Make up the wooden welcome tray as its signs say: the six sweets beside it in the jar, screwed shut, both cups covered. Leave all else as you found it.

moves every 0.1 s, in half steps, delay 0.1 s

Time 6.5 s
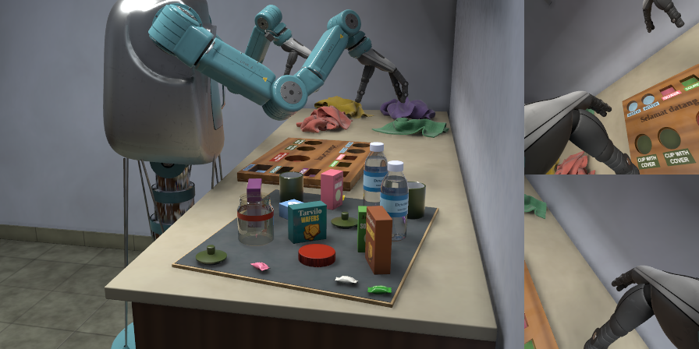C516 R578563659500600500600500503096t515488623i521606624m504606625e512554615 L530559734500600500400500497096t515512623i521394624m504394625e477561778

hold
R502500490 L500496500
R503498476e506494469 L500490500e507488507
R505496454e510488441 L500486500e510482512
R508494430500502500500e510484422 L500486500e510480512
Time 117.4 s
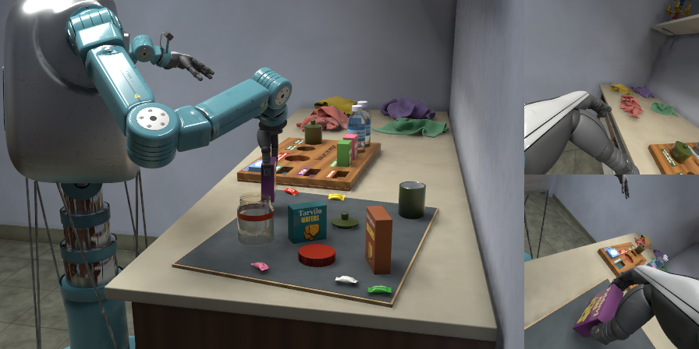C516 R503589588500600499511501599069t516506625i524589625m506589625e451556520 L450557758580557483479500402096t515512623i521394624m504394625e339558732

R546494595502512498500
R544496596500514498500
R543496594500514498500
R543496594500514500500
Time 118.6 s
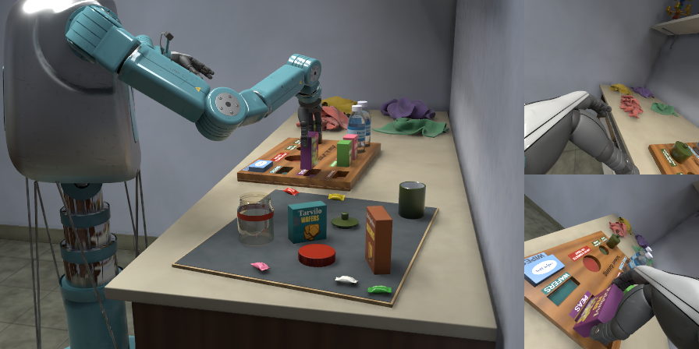C516 R530588646501600498535501594069t516506625i524589625m506589625e476555574 L450557758580557483479500402096t515512623i521394624m504394625e339558732

R503518504
hold
hold
hold
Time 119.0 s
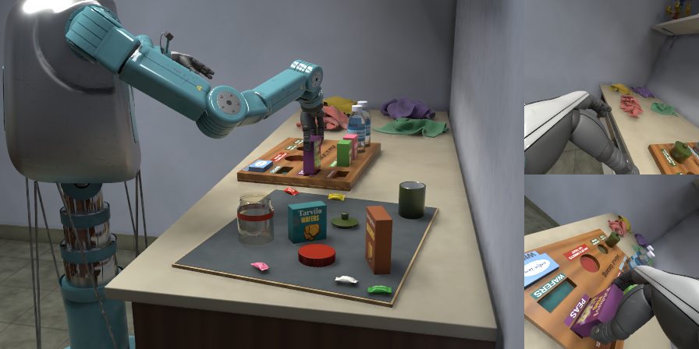C516 R532591649501600499536501593069t516506625i524589625m506589625e476555576 L450557758580557483479500402096t515512623i521394624m504394625e339558732

R500508502
R500516502
R498520502
R498520502
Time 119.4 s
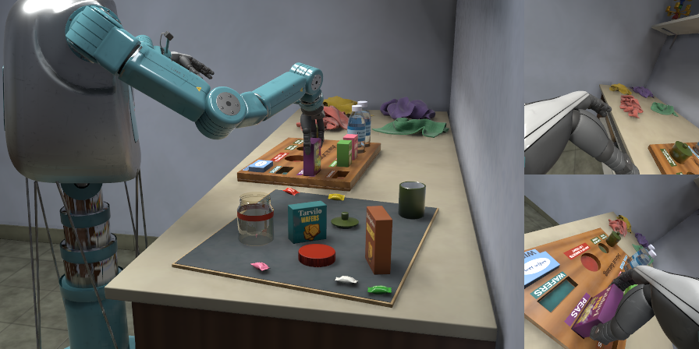C516 R532593649501600499536501593069t516506625i524589625m506589625e475556577 L450557758580557483479500402096t515512623i521394624m504394625e339558732

R500520500
R500516500
R500510500
hold
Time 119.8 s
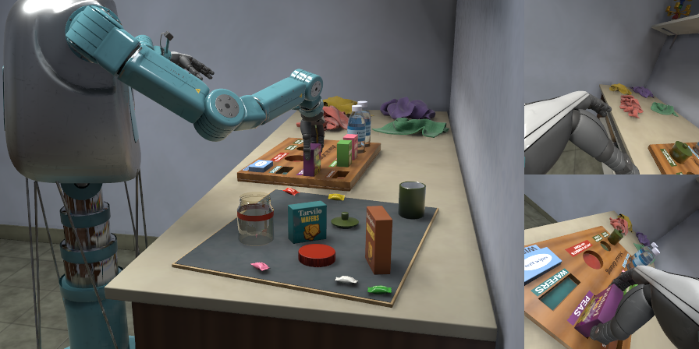C516 R532597649501600499536501593069t516506625i524589625m506589625e475557577 L450557758580557483479500402096t515512623i521394624m504394625e339558732

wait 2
Rt501505500i499497500m500498500
Rt501500500i500499500m500499500
Rt500499500i500501500m500501500
Rt499499500i500502500m500502500
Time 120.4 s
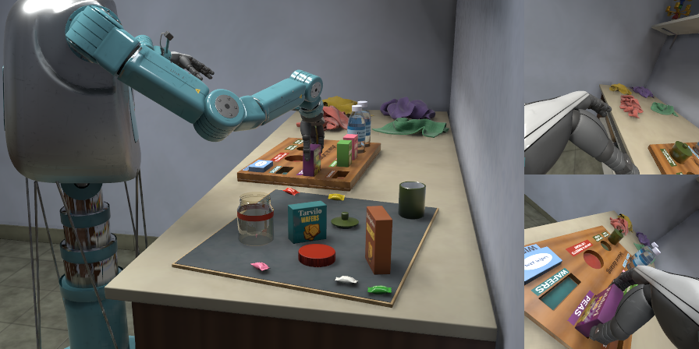C516 R532597649501600499536501593071t516504624i524589625m506590626e474557577 L450557758580557483479500402096t515512623i521394624m504394625e339558732

Rt499499500i500503500m500503500
Rt500498500i500503500m500503500
Rt500494500i500505500m500505500
Rt500495500
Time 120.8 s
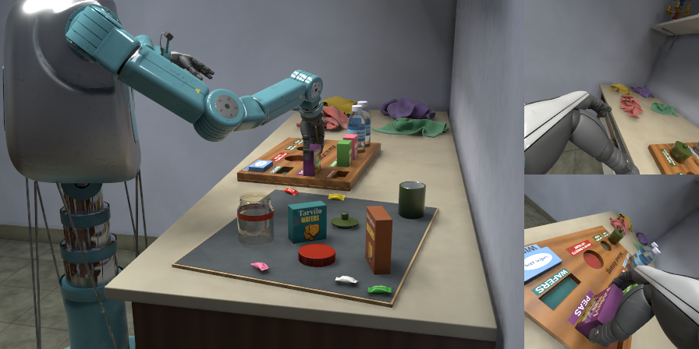C516 R532597649501600499536501593076t516502624i524593625m506593626e474557577 L450557758580557483479500402096t515512623i521394624m504394625e339558732

hold
hold
R500492500
R500476500
R500460498
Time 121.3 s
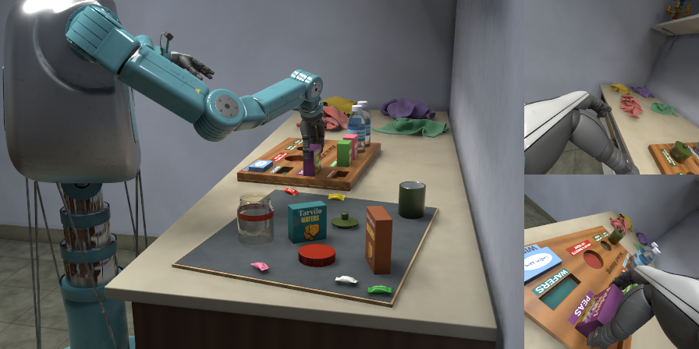C516 R532597649501600499536501593084t515497624i524596625m506596626e475557577 L450557758580557483479500402096t515512623i521394624m504394625e339558732

R501450494498502502500
R504454475498506502500t500506500i500494500m500495500
R509466446500510500500t500511500i500488500m500489500
R510480419500514500500t500512500i500487500m500488500
